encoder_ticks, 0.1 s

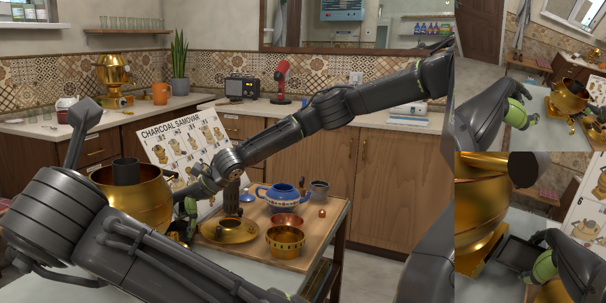R joints 66 25 -96 55 46 -29 82, 668 -151 793, 10 35 -93, 96 -28 0, 67, tips 15 8 125, 23 90 126, 6 90 125, -10 43 56, -22 42 51. L joints 35 35 3 80 76 -74 21, 590 296 1038, 7 -81 -58, -100 -9 0, 20, tips 15 -22 124, 15 -71 125, 6 -43 74, -10 -40 66, -21 -39 59. Torso joints 462. Base. Camera 250 688 1279, 31 -91 -28, -95 -32 0
2797,2327,958,2671,2571,1713,2981,67,15,8,125,23,90,126,6,90,125,-10,43,56,-22,42,51,2443,2442,2081,2955,2912,1209,2281,20,15,-22,124,15,-71,125,6,-43,74,-10,-40,66,-21,-39,59,462,0,0,2048

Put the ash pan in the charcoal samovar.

2783,2320,965,2672,2532,1720,3007,52,16,29,122,23,80,126,6,78,124,-10,43,56,-22,42,51,2443,2441,2081,2955,2912,1209,2281,20,15,-22,124,15,-71,125,6,-43,73,-10,-40,66,-21,-39,59,462,0,0,2048
